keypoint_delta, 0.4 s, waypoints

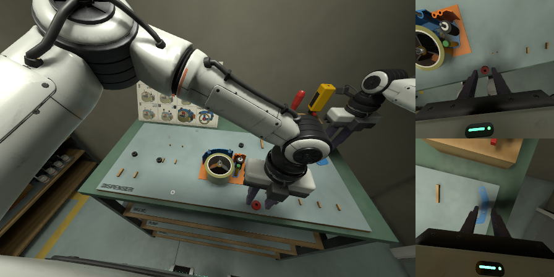R 464 414 362, 1 100 -1, 100 -1 -7, 38. L 147 415 152, 0 100 0, 97 0 -23, 42. Base. Head 8 45. Camera 465, 0 71 70, 100 0 0

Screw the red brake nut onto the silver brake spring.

R500500500 L500517500501499500501500500 B500500500
